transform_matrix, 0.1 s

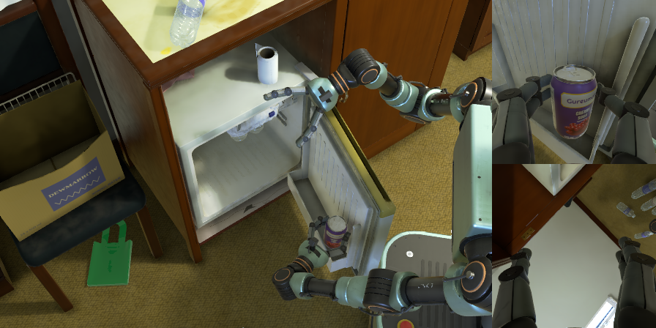R 549 -188 743, 75 53 -40, -63 36 -69, 126, tips 0 -75 146, 12 74 147, -12 74 147. L 381 -98 373, -48 -88 -7, -88 48 0, 59, tips 0 37 145, 12 -38 146, -12 -39 146. Camera 397 785 1937, 15 -56 -82, -98 -20 -5
right matrix: 0.222 -0.626 0.748 0.549 -0.771 0.357 0.528 -0.188 -0.598 -0.693 -0.403 0.743; gripper: 0.126; thumb: 0.000 -0.075 0.146; index: 0.012 0.074 0.147; middle: -0.012 0.074 0.147
left matrix: -0.029 -0.878 -0.478 0.381 -0.063 0.479 -0.876 -0.098 0.998 0.005 -0.069 0.373; gripper: 0.059; thumb: 0.000 0.037 0.145; index: 0.012 -0.038 0.146; middle: -0.012 -0.039 0.146

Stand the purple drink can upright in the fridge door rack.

right matrix: 0.222 -0.626 0.748 0.549 -0.770 0.357 0.528 -0.188 -0.598 -0.693 -0.403 0.743
left matrix: -0.031 -0.874 -0.486 0.379 -0.055 0.487 -0.872 -0.104 0.998 0.000 -0.063 0.369; gripper: 0.044; thumb: 0.000 0.010 0.138; index: 0.012 -0.016 0.142; middle: -0.012 -0.017 0.142
